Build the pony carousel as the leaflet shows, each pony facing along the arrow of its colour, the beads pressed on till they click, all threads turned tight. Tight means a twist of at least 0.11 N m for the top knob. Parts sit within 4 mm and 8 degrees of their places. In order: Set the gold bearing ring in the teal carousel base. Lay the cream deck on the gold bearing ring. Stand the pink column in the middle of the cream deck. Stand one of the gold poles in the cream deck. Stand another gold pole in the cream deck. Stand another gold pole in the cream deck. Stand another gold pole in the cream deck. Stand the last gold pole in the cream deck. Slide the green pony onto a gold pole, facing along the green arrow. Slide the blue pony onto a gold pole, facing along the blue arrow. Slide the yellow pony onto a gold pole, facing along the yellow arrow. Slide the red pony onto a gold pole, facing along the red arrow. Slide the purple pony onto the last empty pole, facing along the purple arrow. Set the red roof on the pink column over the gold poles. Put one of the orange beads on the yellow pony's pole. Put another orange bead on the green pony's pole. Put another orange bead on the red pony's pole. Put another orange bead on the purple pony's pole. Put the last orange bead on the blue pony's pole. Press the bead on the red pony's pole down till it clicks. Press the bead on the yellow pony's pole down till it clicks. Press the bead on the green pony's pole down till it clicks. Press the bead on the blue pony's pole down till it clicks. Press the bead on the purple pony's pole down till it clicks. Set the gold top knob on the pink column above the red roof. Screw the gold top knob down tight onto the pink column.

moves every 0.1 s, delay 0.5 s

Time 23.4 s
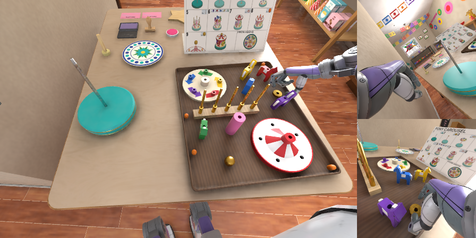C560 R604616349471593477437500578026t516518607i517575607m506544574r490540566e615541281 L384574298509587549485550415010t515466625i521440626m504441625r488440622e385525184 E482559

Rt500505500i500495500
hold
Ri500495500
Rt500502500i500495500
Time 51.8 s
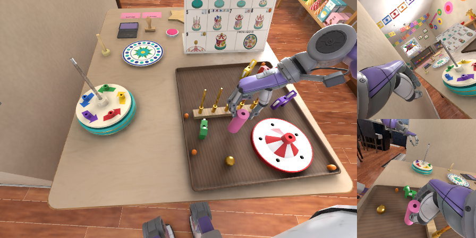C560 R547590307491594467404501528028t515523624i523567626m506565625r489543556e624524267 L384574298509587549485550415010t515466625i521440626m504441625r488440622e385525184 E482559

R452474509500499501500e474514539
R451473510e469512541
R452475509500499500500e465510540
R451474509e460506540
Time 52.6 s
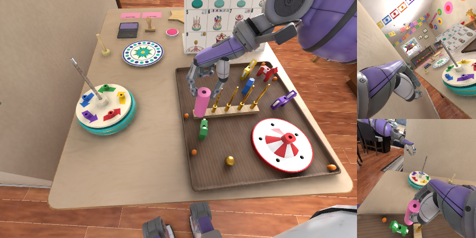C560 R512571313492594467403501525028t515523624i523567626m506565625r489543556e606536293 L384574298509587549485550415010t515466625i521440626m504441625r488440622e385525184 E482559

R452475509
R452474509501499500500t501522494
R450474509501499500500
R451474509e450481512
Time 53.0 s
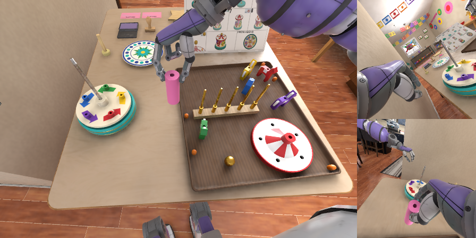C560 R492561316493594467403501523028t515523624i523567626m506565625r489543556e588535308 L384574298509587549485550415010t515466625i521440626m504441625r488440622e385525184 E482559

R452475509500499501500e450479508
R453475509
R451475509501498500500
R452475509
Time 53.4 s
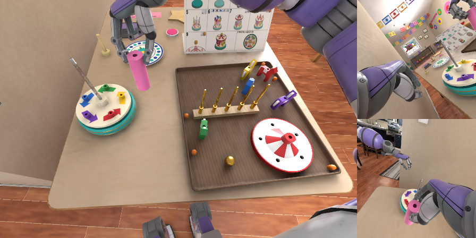C560 R472550320494594467402501521028t515524624i523567626m506565625r489543556e566530316 L384574298509587549485550415010t515466625i521440626m504441625r488440622e385525184 E482559

R453476509
R459479508501499501500
R470491506
R486507503
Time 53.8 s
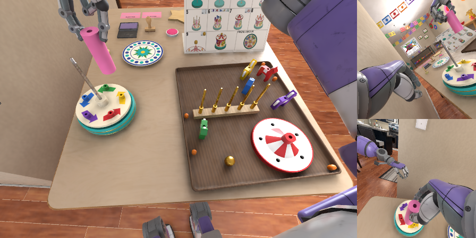C560 R452539323495594467402501519028t515524624i523567626m506565625r489543556e544522318 L384574298509587549485550415010t515466625i521440626m504441625r488440622e385525184 E482559

R496512503
hold
R500501500
hold
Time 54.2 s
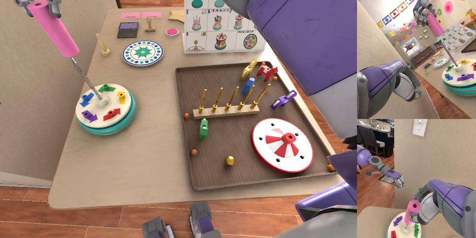C560 R435531326495594467401501517028t515524624i523567626m506565625r489543556e524514312 L384574298509587549485550415010t515466625i521440626m504441625r488440622e385525184 E482559

R500500500
R500503500
R499507500
R499510500
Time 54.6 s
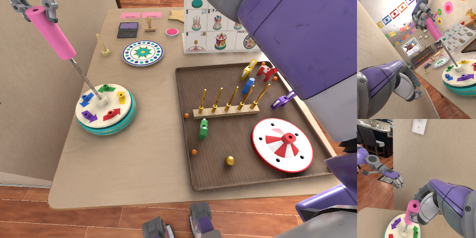C560 R433534326495594468401500517028t515524624i523567626m506565625r489543556e523516312 L384574298509587549485550415010t515466625i521440626m504441625r488440622e385525184 E482559

R500510500
R501511500500500499500t500521494e504503501
R500511500
R500513500
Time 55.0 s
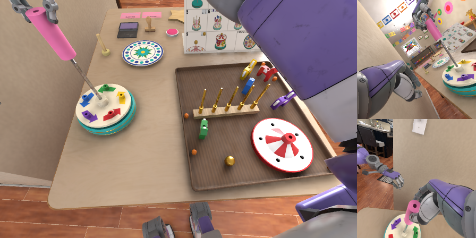C560 R433536326495594468402500517028t515524624i523567626m506565625r489543556e524517313 L384574298509587549485550415010t515466625i521440626m504441625r488440622e385525184 E482559

R500518500
R500525500
R500531500
R500535500
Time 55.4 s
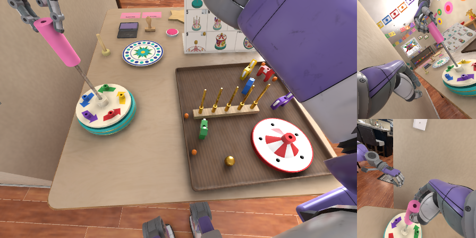C560 R433540326495595468402501517028t514524624i523567626m506565625r489543556e524519313 L384574298509587549485550415010t515466625i521440626m504441625r488440622e385525184 E482559

R500536500
R500537500e506519500
R500537500e504517500
R500533500e504516499
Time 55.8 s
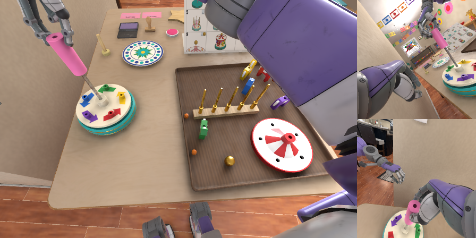C560 R433551326496595468402501517028t514524624i523567626m506565625r489543556e526525314 L384574298509587549485550415010t515466625i521440626m504441625r488440622e385525184 E482559

R500530500
R500522500
R500516500
R500509500t502522494i499490497m500489495
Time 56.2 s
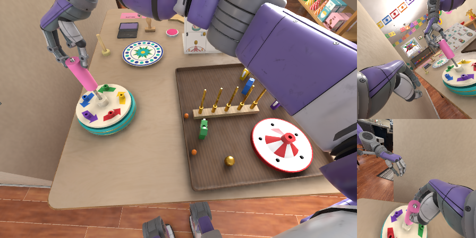C560 R433566326496595468401501517028t514523624i523567626m506565625r489543556e528533314 L384574298509587549485550415010t515466625i521440626m504441625r488440622e385525184 E482559

hold
hold
R500499500t502520495i499491497m499490496
Rt501509498i499496499m500495498
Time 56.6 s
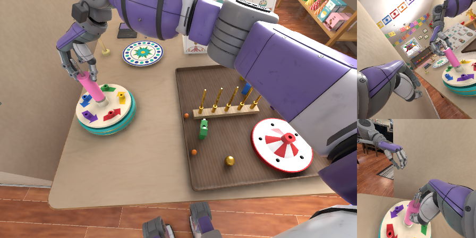C560 R433576326496595468401501517028t514523624i523567626m506565625r489543556e528538314 L384574298509587549485550415010t515466625i521440626m504441625r488440622e385525184 E482559

Rt500499500i499500500m500501500
R500499500i500501500
Rt500499500i500502500m500502500
Rt500499500i500502500m500502500
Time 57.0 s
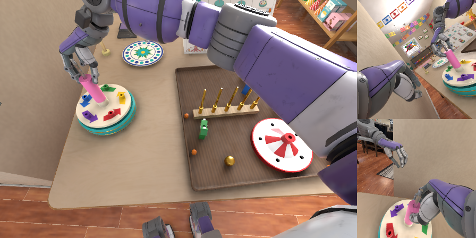C560 R433577326496595468402501517028t514523624i524567625m507565625r489543556e528539314 L384574298509587549485550415010t515466625i521440626m504441625r488440622e385525184 E482559

Rt500497500i500504500m500504500
Rt500495500i500507500m500507500r500499502
Rt500492500i499511501m499501498
Rt501485501i497518501m498483485r500499503
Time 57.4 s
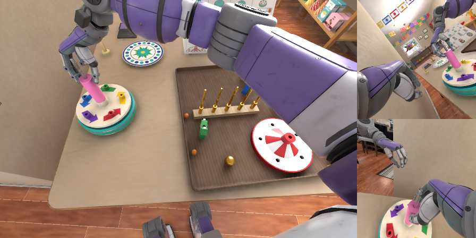C560 R433576326495595468402501517032t514521624i524568625m507567625r489543556e528539314 L384574298509587549485550415010t515466625i521440626m504441625r488440622e385525184 E482559

Rt501478500i496525500m499474469r501499505
Rt501478499i494523498m500478458r501499506
Rt500484498i494513497m502483466r500499506
Rr500499504
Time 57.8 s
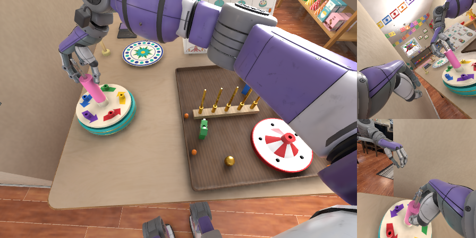C560 R433576326495595468402501517044t514516624i523576626m506572625r489542557e528539314 L384574298509587549485550415010t515466625i521440626m504441625r488440622e385525184 E482559

Rm501499493
Rm500500495r500500501
hold
R501499500t500507502i500494502
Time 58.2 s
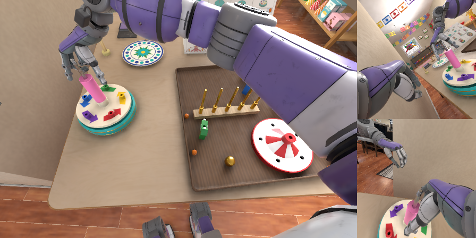C560 R433576326495595468402501517069t515490624i517604624m506544582r490541564e528539314 L384574298509587549485550415010t515466625i521440626m504441625r488440622e385525184 E482559

R507495505501500500500t500513502i500488502
R514490512502500500500t500515500i500486500
R527491521503501501500t500512496i500489496
R538496526504502501500t500509491i500491489
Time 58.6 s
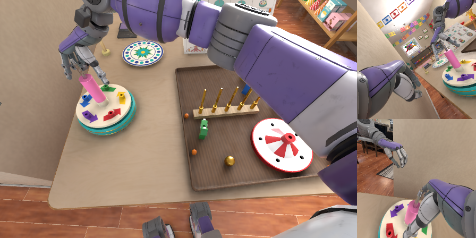C560 R433576326495595468402501517072t515488623i515605624m506544575r490540566e528539314 L384574298509587549485550415010t515466625i521440626m504441625r488440622e385525184 E482559

R547499529505502500500t501511484i501489484e540499506
R551500527505502500500t501510486i501490487e544498504
R552500522505502500500t501511491i501490493e548500500
R554501517506502500500t499503499i499501500e550502497
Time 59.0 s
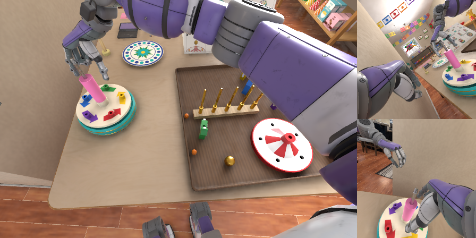C560 R439573331495595470402500518047t515504623i515589624m506544574r490540566e534538315 L384574298509587549485550415010t515466625i521440626m504441625r488440622e385525184 E482559

R557501510506502500500t500506498i501495498m500500498r500500499e553502493
R557501503506502500500t501503499i501495499m500500499r501500500e555501489
R556501495506502500500t501503499m500500501r500500501
R556501488506502500500t500502500m500500501r500500501
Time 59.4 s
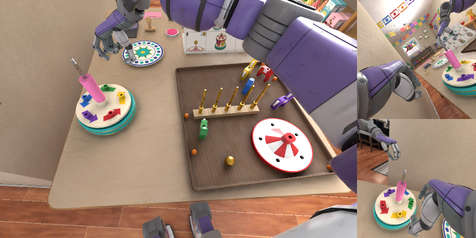C560 R459573343493597478402498521027t516517607i516575608m506544574r490540566e552538317 L384574298509587549485550415010t515466625i521440626m504441625r488440622e385525184 E482559

R555500481506502500500
R553501475505502500500t500499500
R549502469505502500500t500503499i500495499m500500498r500500498
R547503465504501500500t501500500i500500501m500499500r500500499
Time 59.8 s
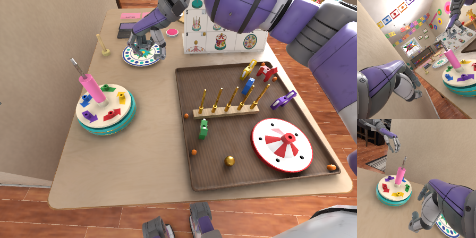C560 R483574345492599488403495524020t517522606i517570607m506544574r490540566e575538313 L384574298509587549485550415010t515466625i521440626m504441625r488440622e385525184 E482559

R542505464504501500500t501501500m500500501
R536509466503501500500t500500501m500500501r500500501
R523516478502501500500i500501500
R511521490
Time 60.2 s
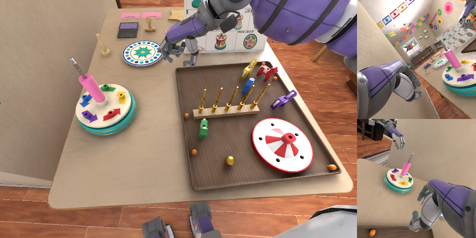C560 R505574336491600497404492527018t517523606i517568607m506544574r490540566e599537300 L384574298509587549485550415010t515466625i521440626m504441625r488440622e385525184 E482559

R502516498
hold
hold
hold
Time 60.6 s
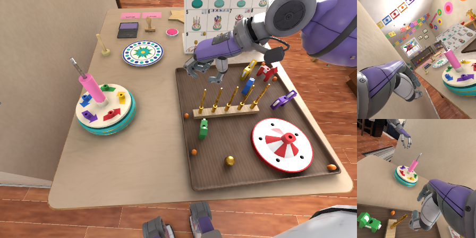C560 R520578324491600503404490528017t517525607i517569608m506543574r490540566e614533284 L384574298509587549485550415010t515466625i521440626m504441625r488440622e385525184 E482559

R500504500t501505500i501495500
R500508500
R500511500i500495500
R500511500i500495500
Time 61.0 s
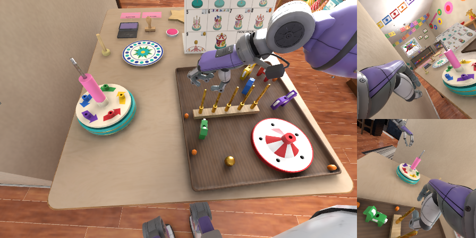C560 R521582323491600503404490528017t517525607i517569608m506543574r490540566e615533283 L384574298509587549485550415010t515466625i521440626m504441625r488440622e385525184 E482559

R500510500t500501500i500495500
R500509500t500502500i501495500
R500507500t500503500i501495500
R500505500t500504500i501495500e500496501
Rt500504500i500495500e499498501
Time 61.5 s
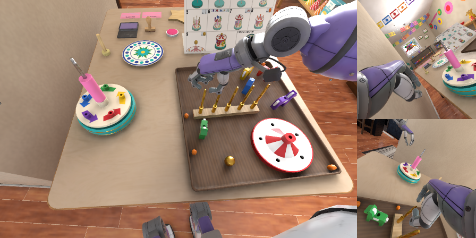C560 R521585323491600503404490528009t518529607i518564608m506543574r490540566e615534283 L384574298509587549485550415010t515466625i521440626m504441625r488440622e385525184 E482559

Rt500504499i500495499
Ri500495499
Rt500500498i500498498
Rt500502498i501496497m500500497r500500497
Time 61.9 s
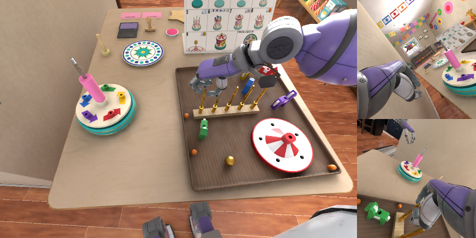C560 R521589323491600502404490528004t518532607i519558608m506543574r490540566e614535284 L384574298509587549485550415010t515466625i521440626m504441625r488440622e385525184 E482559

hold
Rt501504498m500500497r500500497
Ri501496499m500500497r500500497
R500497500m500500497r500500497
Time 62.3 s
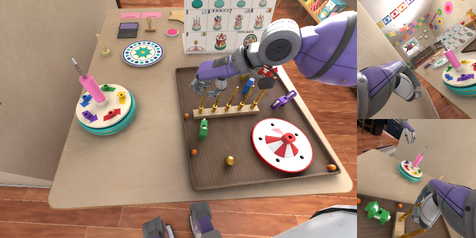C560 R521589323491600503404490528000t518535607i519554609m506543574r490540566e614535284 L384574298509587549485550415010t515466625i521440626m504441625r488440622e385525184 E482559

R500494500t500504499m500500497r500500497
R500491500
R500489500m500500497r500501497
R500488500
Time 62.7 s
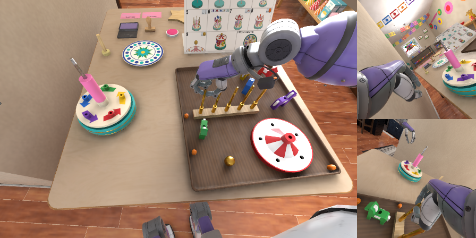C560 R521589323491600503404490528000t518535606i519554607m506543571r490540563e614535284 L384574298509587549485550415010t515466625i521440626m504441625r488440622e385525184 E482559

R500489500
R500491500i500496497m500501498r500501499
R500493500
R500496500
